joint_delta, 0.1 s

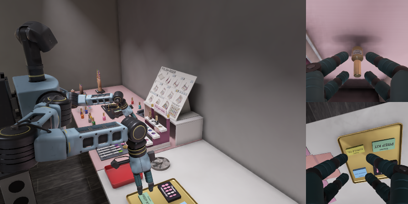R joints 82 126 -88 128 -92 77 112, 265 -505 940, 12 -4 -99, 34 94 0, 28, tips 19 -22 131, 19 22 131, -19 22 131, -19 -22 131. L joints 44 32 -48 81 -141 70 117, 621 203 821, 45 -6 -89, 13 99 0, 26, tips 18 21 131, 19 -21 131, -19 -21 131, -19 21 131. Torso joints 683. Base. Camera -46 -1023 1458, 53 78 -33, 82 -57 -1

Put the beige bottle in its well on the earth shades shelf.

Rt500500500i500500500m500500501r500501500 L493499498495495490500501t500500500i500500500m500500500r500500500 B500500500
